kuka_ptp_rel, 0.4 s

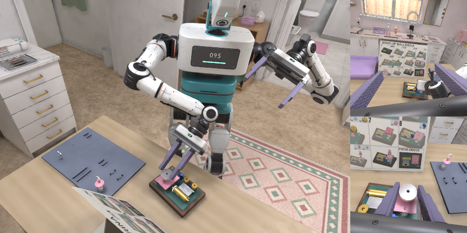R joints 91 15 -109 95 -134 101 124, 574 -157 897, 60 -52 -61, -65 -76 1, 44. L joints 51 57 -12 139 -105 69 44, 450 132 1192, 72 -63 -30, -56 -77 29, 128. Torso joints 329. Base. Camera 1086 -131 1562, -78 -2 -62, -7 100 6

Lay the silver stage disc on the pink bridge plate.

R: PTP_REL {A1 -0.38, A2 -0.32, A3 -0.15, A4 -0.47, A5 -0.24, A6 -0.20, A7 0.12}
R: GRIP(38.6)
